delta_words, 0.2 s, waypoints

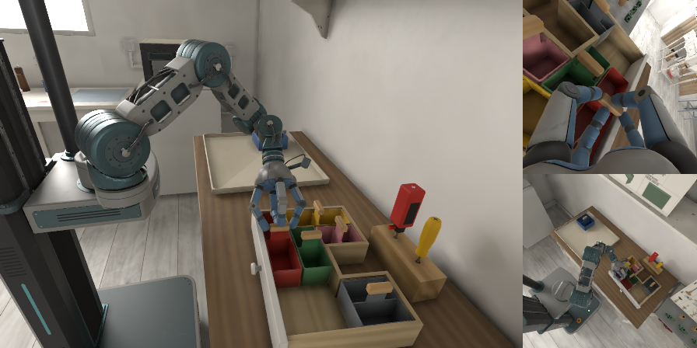R 68 454 558, 11 64 -76, -99 0 -14, 49, tips 0 -31 158, 16 0 154, 0 36 159, -14 0 152. Base. Camera 562, 2 49 87, 100 -5 0

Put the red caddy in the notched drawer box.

R up 1 near 1 tipaway 0 open 18t500489500i523500503m500509499r475500505 B500500500
